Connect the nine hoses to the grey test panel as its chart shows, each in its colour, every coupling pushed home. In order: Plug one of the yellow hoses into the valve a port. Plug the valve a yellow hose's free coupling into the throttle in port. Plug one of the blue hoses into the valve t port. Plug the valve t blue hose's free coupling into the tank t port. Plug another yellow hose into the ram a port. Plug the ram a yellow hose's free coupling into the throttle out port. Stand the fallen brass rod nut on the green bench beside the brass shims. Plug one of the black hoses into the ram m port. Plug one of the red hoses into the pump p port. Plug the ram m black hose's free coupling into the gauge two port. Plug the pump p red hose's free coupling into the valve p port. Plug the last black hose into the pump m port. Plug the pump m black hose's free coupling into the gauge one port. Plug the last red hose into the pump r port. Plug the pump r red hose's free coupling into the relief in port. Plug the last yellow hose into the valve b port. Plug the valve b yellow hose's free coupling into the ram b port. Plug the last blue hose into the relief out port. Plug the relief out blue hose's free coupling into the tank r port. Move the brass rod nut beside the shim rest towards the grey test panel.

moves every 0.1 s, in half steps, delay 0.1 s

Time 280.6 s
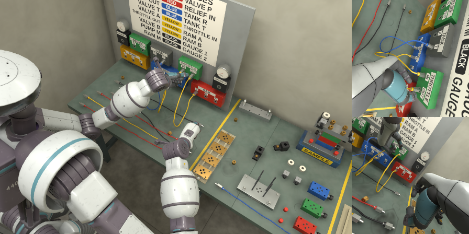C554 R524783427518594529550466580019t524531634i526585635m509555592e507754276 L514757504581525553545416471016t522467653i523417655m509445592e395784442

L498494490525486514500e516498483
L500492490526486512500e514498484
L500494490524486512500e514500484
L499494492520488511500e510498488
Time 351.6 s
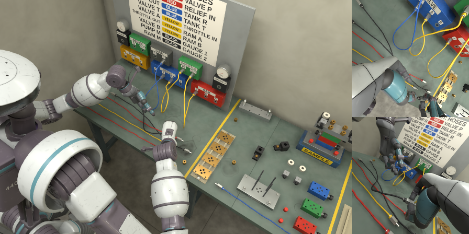C554 R496790438506592540517460590002t524541633i527571636m509556579e501762279 L475776460566541437505414449017t521468653i523414656m508446593e340785467

R499480543519484495500 L550526460
R510492535516488497500 L539520467
R510496525512492498500 L523510480
R506498511506496499500 L509504492
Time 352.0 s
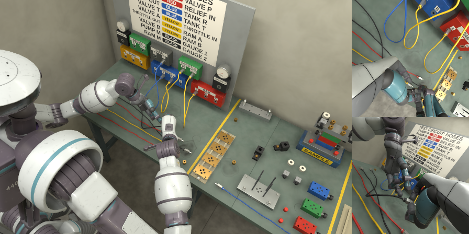C554 R495786446504586550508449586002t524541633i527571636m509556579e504762283 L484781453566541437505414450017t521468653i523414656m508446593e348787462

hold
hold
R500502500
hold
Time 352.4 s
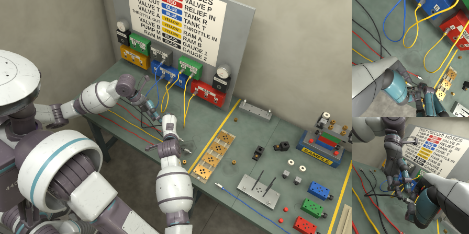C554 R496786447504585553506447585002t524541633i527571636m509556579e505762283 L485781452566541437505414449017t521468653i523414656m508446593e349788462

hold
L504504499499502494500
L508508497498502488500
L513512494497504484500
